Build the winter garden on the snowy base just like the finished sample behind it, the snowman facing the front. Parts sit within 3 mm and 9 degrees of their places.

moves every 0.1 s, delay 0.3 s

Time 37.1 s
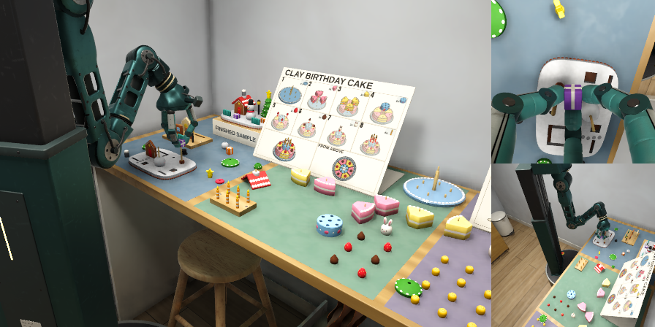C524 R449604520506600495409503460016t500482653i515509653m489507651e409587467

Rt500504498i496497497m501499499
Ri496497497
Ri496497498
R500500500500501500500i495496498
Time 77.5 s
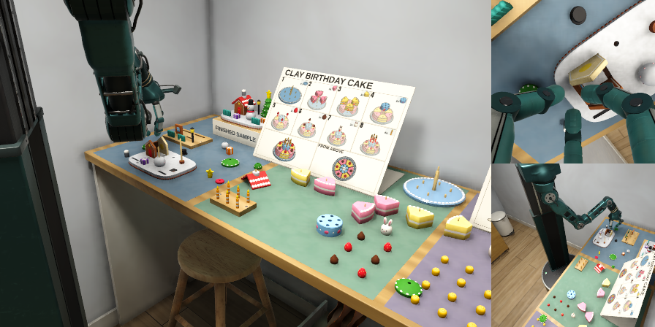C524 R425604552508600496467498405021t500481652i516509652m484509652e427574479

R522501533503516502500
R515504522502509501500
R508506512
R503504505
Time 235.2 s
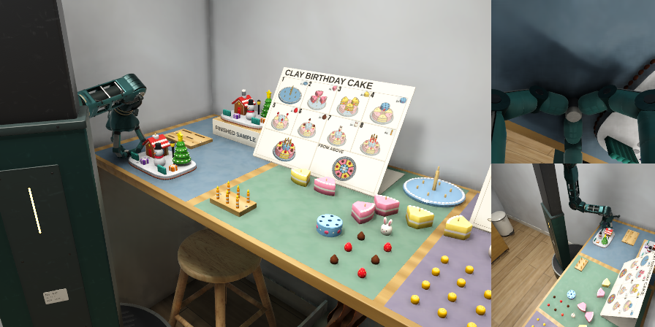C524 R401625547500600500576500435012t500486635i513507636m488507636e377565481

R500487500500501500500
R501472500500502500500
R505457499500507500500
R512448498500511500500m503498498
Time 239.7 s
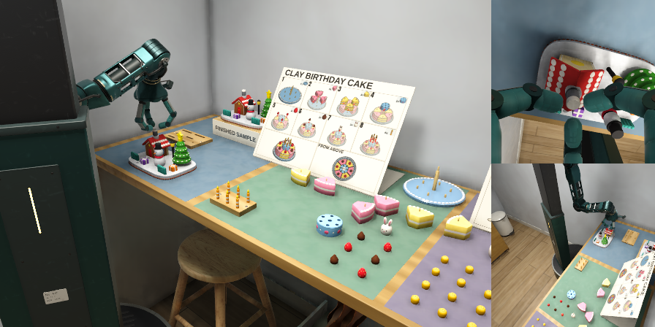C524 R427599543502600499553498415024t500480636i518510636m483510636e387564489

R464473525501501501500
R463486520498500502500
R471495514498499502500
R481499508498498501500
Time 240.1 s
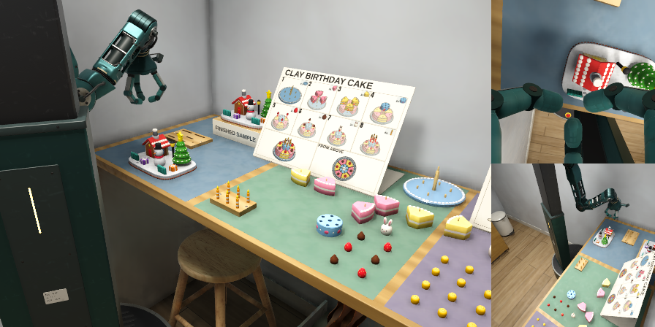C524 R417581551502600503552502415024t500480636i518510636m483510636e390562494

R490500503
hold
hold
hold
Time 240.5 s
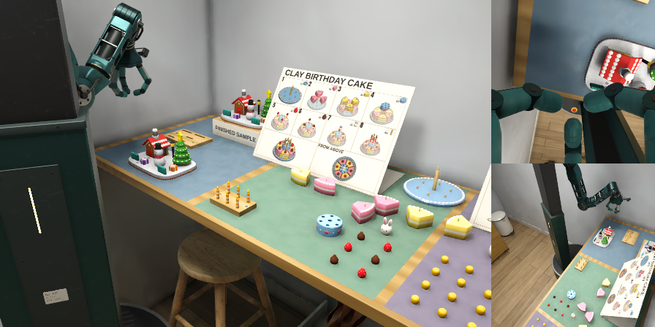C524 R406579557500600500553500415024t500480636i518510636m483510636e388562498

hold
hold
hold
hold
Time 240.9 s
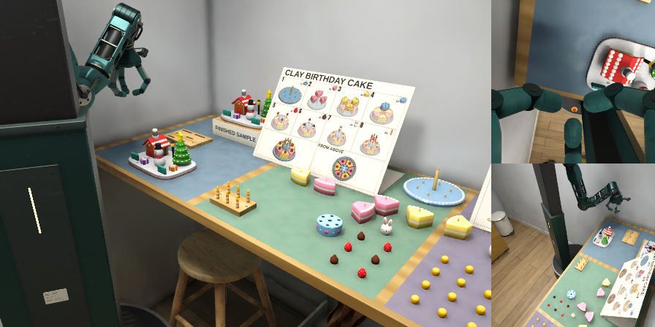C524 R406579557500600500553500415024t500480636i518510636m483510636e387562498

hold
hold
hold
hold
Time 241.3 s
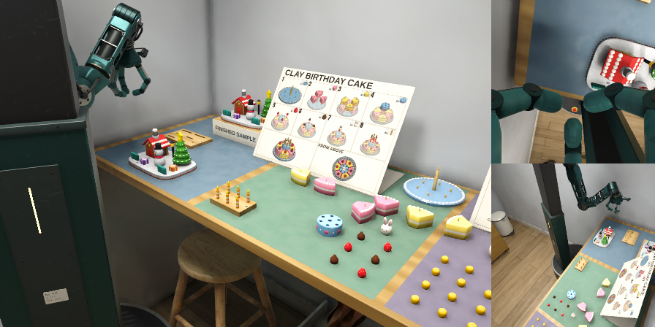C524 R406579556500600500553500415024t500480636i518510636m483510636e387562498

hold
hold
hold
hold
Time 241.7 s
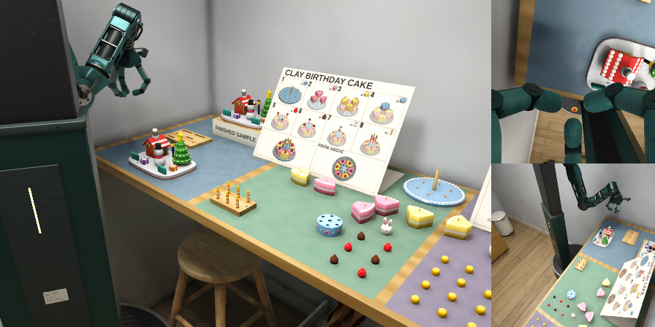C524 R406579556500600500553500415024t500480636i518510636m483510636e387562498

done
